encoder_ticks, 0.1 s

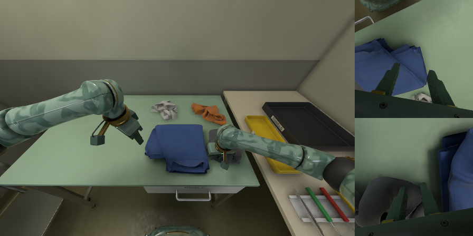R joints 56 43 -76 107 82 -97 89, 431 -192 815, 10 1 -99, -6 100 0, 25. L joints 79 46 -71 125 116 -117 79, 414 163 1008, 13 -9 -99, 58 82 1, 51. Torso joints 342. Base. Head 0 45. Camera 146 0 1380, 71 0 -71, 0 -100 0
2685,2539,1182,3270,2986,940,3061,25,2943,2573,1244,3469,3373,713,2950,51,342,0,0,2048,2048,2560

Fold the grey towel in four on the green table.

2685,2538,1183,3269,2986,941,3060,22,2943,2573,1244,3469,3373,713,2950,51,342,0,0,2048,2048,2559
